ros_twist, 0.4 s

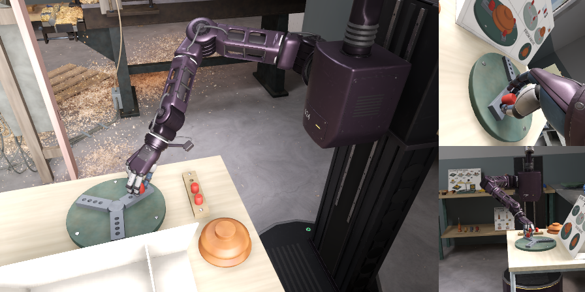R 574 -34 770, 26 0 -97, 63 75 17, 30, tips 12 19 104, 20 62 105, 5 63 105, -8 35 50, -18 34 45. Base. Camera 518 647 1389, -18 -78 -59, -98 22 1

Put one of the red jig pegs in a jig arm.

twist: {linear: {x: -0.002, y: -0.001, z: 0.026}, angular: {x: 0.00, y: 0.00, z: 0.00}}
gripper: {position: 0.038}
thumb: {thumb_x: 0.002, thumb_y: -0.006, thumb_z: 0.001}
index: {index_x: 0.000, index_y: 0.000, index_z: 0.000}
middle: {middle_x: 0.000, middle_y: 0.000, middle_z: 0.000}
ring: {ring_x: 0.000, ring_y: 0.000, ring_z: 0.006}
little: {little_x: 0.000, little_y: 0.000, little_z: 0.003}
cmd_vel: {linear: {x: 0.000, y: 0.000}, angular: {z: 0.000}}
